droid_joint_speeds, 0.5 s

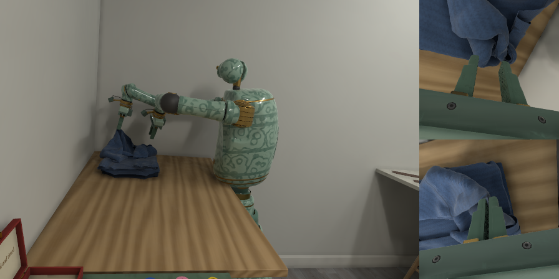R joints 87 7 -50 47 89 -119 -119, 686 -135 989, 21 3 -98, 14 -99 0, 3. L joints 103 7 -95 92 102 -78 130, 500 -92 973, 25 -30 -92, 30 -88 37, 30. Torso joints 290. Base. Camera 304 1646 1319, -7 -98 -19, -99 5 11

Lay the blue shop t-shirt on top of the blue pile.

[0.00, 0.00, 0.00, 0.00, 0.00, 0.00, 0.00, 0.95, -0.29, 0.18, 0.16, 0.09, -0.36, 0.43, -0.41, 0.73, 0.000, 0.000, 0.000, 0.000]
